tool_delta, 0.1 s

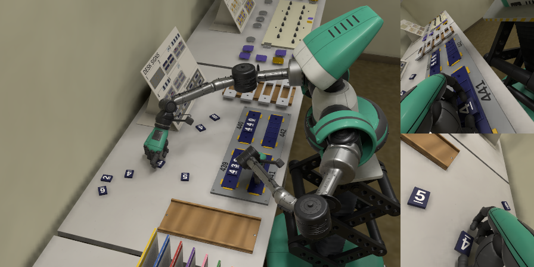R -152 1233 1394, 0 100 1, -42 1 -91, 30, tips 16 16 107, 16 78 107, 6 44 74, -10 41 66, -21 39 60. L 221 1220 1304, 10 99 6, -29 9 -95, 15, tips 17 -26 107, 18 -66 108, 6 -45 63, -10 -42 56, -22 -42 51. Base. Camera 2023, 0 62 79, 100 0 0

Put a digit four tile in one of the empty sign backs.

R501501505500500500501t500499500i500500500m500500500r500500500l500500500 L500503501499504499485t500493497i501509496m500500500r500500501l501500500 B500500500
